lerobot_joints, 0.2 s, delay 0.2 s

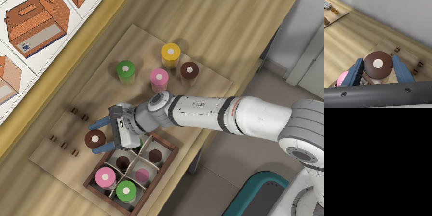R joints -12 24 112 -83 -31 -122, 651 238 181, 53 63 -57, 76 -65 0, 53. Torso joints 422. Base. Camera 313 392 1334, 21 -27 -94, -79 -62 0
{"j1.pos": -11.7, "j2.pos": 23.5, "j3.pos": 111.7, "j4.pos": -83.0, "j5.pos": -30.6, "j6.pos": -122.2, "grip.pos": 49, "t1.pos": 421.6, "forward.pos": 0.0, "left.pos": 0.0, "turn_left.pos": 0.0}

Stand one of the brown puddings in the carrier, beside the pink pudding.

{"j1.pos": -9.2, "j2.pos": 14.4, "j3.pos": 123.0, "j4.pos": -81.7, "j5.pos": -32.7, "j6.pos": -125.8, "grip.pos": 41, "t1.pos": 421.6, "forward.pos": -0.1, "left.pos": 0.0, "turn_left.pos": 0.0}
